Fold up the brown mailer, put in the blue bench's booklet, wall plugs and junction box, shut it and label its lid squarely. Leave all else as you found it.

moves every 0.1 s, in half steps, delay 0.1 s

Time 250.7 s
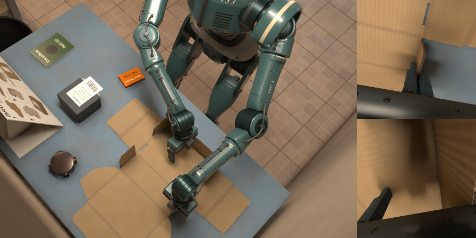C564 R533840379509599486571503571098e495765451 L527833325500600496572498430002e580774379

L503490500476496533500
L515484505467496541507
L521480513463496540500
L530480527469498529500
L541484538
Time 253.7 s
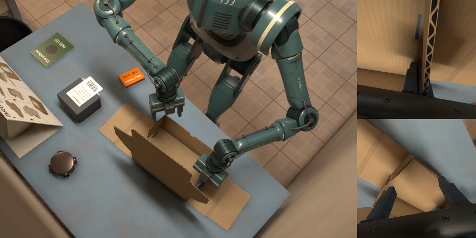C564 R513806400508599489597495522080e464747462 L546838344472591470573500432002e629786393

R392562554509564497500
R392578546510566499500
R397584542510564499500
R414596534510564499500
R437604526509560497500
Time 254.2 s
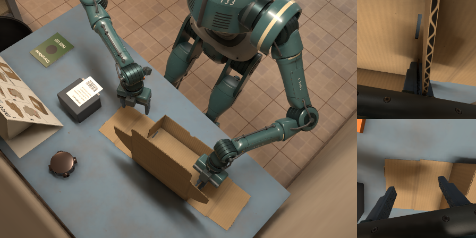C564 R486824413505600493593493463080e449754481 L546838344472591470573500432002e629786393

R466586513506538500500e505534514
R486556502
R500532497500500500500
R500524500
hold
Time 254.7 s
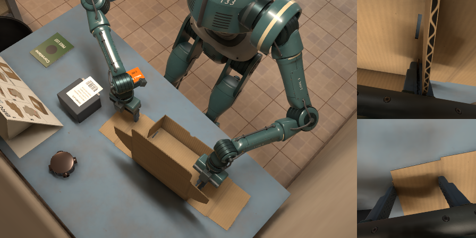C564 R479840416505600496582494443080e450762485 L546838344472591470573500432002e629786393

R500514497
hold
hold
R500490497
R503462497497494497524
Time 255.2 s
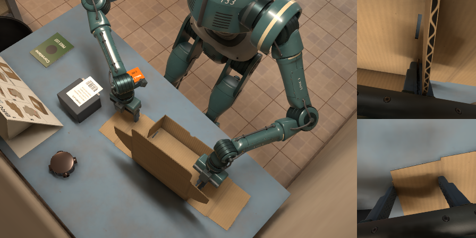C564 R479840416504600496582495443080e450763485 L546838344472591470573500432002e629786393

R522420488493462498500
R546396482492428500500e489444485
R573396476490412501500e503444465
R592406472490410501500e514452454
R602412471490410501500e525460447
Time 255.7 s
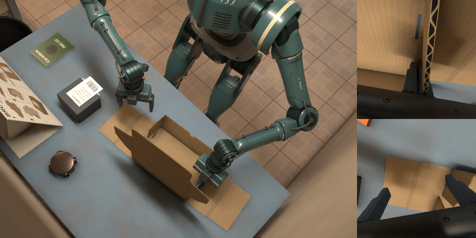C564 R491817413506599491599493492104e448752482 L546838344472591470573500432002e629786393

R603420467490410501500e533462442
R608444452490410501500e552470427
R611472438490412501500
R609506426493428501500
R601534420494448500500
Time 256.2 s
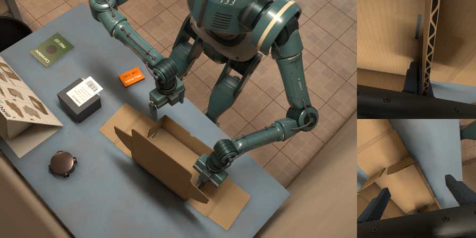C564 R517802403511599489579498562104e460744465 L546838344472591470574500432002e629786393

R583566428497472500500
R564588443
R534606469e559548481
R508612485
R486584483
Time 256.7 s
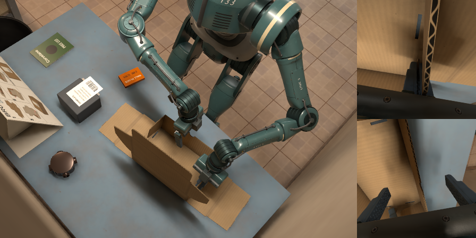C564 R537822388513599490561500579104e483754451 L546838344472591470574500432002e629786393

R476548471
R472528464
R472526464
R472524464
R473528465
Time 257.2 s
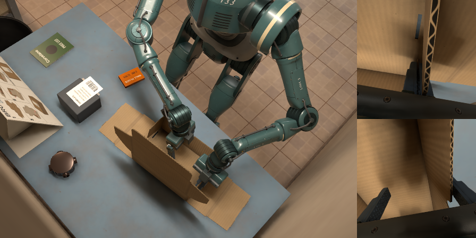C564 R531833380513599490561500579104e489761451 L546838344472591470574500432002e629786393

R481544474
R489554485
R496538493
hold
R497520497
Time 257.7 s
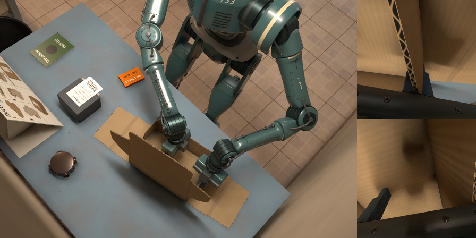C564 R528840376512599488562502579103e497764450 L546839344473591469574499433002e628786393

hold
L503522506507498496500
L497518508510484496500
L491514511510470496500
L493524510509476497500
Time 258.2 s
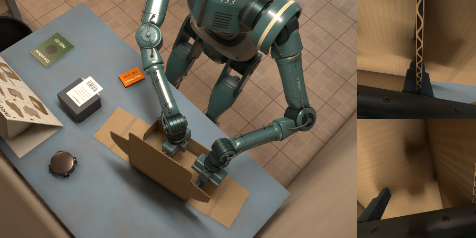C564 R528840376511599488562503578103e497764450 L546838345476592468579499439002e627787393

R494514500503496494500 L500532506
R490486504503490494500e479502506 L503534503507498499500
R484450507504486496500
R491406508503490497500
R501382513503498497476
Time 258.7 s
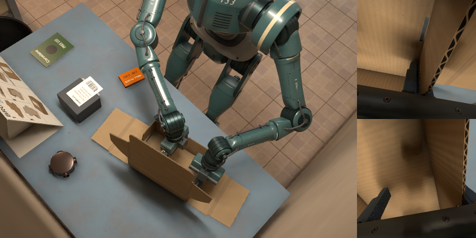C564 R526833377513599490557501582104e493763451 L545839345478592468583500445002e625789394

R489378524504524499500e432442509
R469390537507550499500e423444520
R437420556510562499500e409460541
R411456569510564499500e403482560
R392502563510566499500e411500569
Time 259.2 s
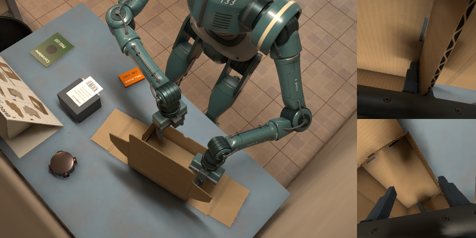C564 R517806388511599490581497558080e474750455 L545839345478592467583500445002e625789394

R381538548511566498500
R380558538513564499500
R378562534511564500500
R380564532510564499500
R384566531510564499500
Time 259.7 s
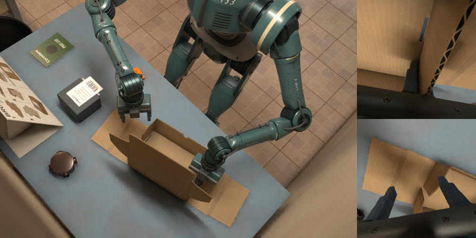C564 R486817400507599493600493502080e456754472 L545839345478592467583500445002e625789394

R403580528508564500500e486526532
R426592520508560500500
R460578510506536500500
R489554502
R499534499501502501500
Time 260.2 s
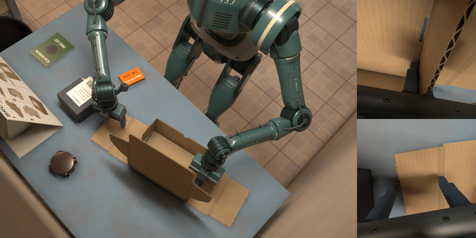C564 R466836405506600496590493457080e453763480 L545839345478592467583500445002e625789394

R500524497
R500514497
hold
R500502497
hold
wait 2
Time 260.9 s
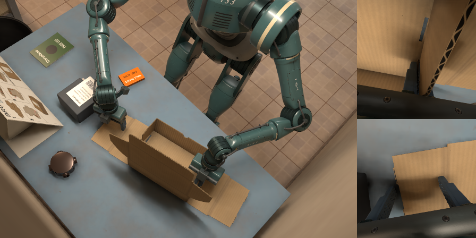C564 R466840405506600497590493456080e455765479 L545839345478592467583500445002e625789394

R499504496
R500504494
hold
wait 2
R499504499500500500500 L503532503
R496504501 L497532503 B500500502
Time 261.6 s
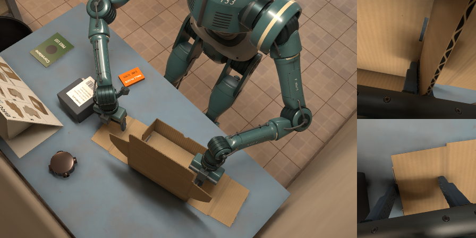C564 R467840405506600496590493456080e455765479 L545839345478592467583500445002e625789394

R491504508500502500500 L488532505506502497500 B500500506
R485504514500504500500 L479532506506504497500 B500500511
R481504518501506499500 L471532507504506499500 B500500515
R478502523501508499500 L464532508504508499500 B500500518
R474504525500508500500 L460532509504508499500 B500500519
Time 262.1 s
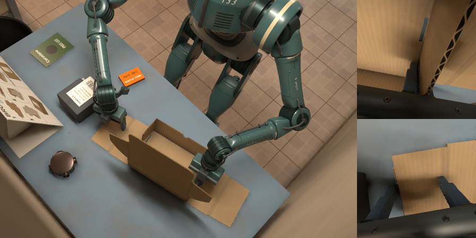C564 R467840405506600496590493457080e454765479 L545839345478592467583500445002e624790395

R475504526500508500500 L458532509504508499500 B500500520
R475502526500508500500 L458532509504510499500 B500500520
R476502524502508499500 L461532509504508499500 B500500520
R479502522502508499500e483492521 L463532508504508499500 B500500518
R485504516500506500500 L470532507504506499500 B500500515
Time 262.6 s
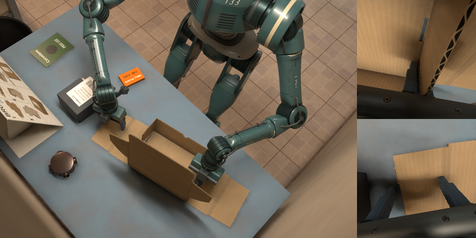C564 R466840405506600496590493456080e449765479 L545839345479592467583500445002e622792398

R487504512500504500500 L479532505504504499500 B500500511
R492502506 L488532504 B500500506
L495532503503502498500
hold
hold
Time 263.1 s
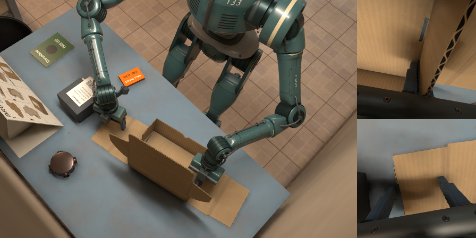C564 R466840405506600496590493457080e447764478 L545839346479592467583499445002e622793399

R500506497 L500518497
R500504497 L500530497504502499500
R500484497 L500532497
R504456495500496500524
R521420485497474500500
R543400477494448499500
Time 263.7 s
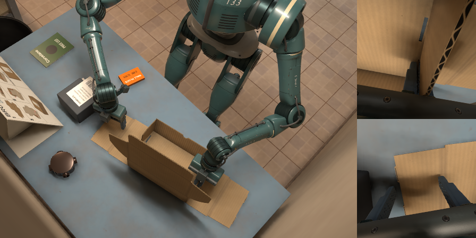C564 R467836405505600496590493457081e446762478 L544839345478592467583500444002e621793399

R566400466493436500500
R584410460493434500500e515458452
R595418455493436500500e526460443
R597424454493436500500e533462440
R608444451493434500500
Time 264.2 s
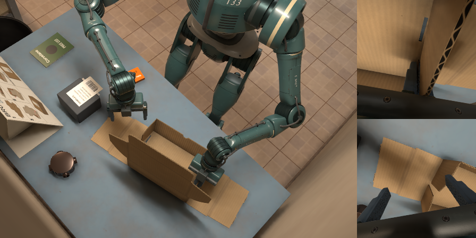C564 R485810397508599492599493511104e448751469 L544839345478592467583500444002e621793399

R615470448493434500500
R623500445492434499500
R619522446492436499500
R603552455493436500500
R580578464493440500500e570532463
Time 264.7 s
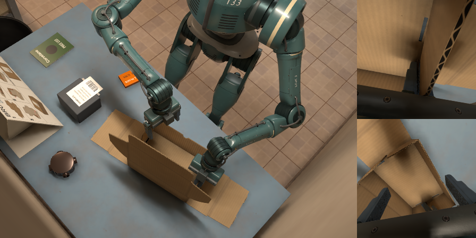C564 R516804385512599491575497566104e465749451 L544839345478592467583500444002e621793399

R544602479494462499500e547542484
R510610490497486500500
R493586490
R490556485
R489538481
